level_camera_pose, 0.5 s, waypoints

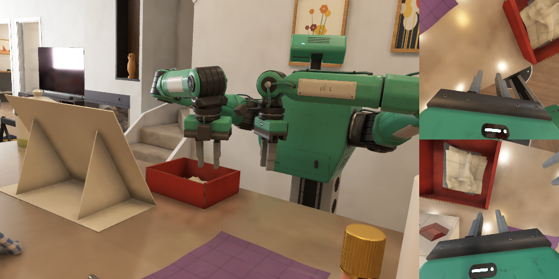R 11 236 861, 7 98 16, 97 -3 -24, 30. L 166 239 893, 1 100 -3, -22 3 98, 30. Base. Camera 1286, 1 20 98, 100 -6 0
R503559465507598516597497476030 L542560473501600497478503598030 B500500500

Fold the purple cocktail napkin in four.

R508567445501600509594496533030 L560568436504600497524502597030
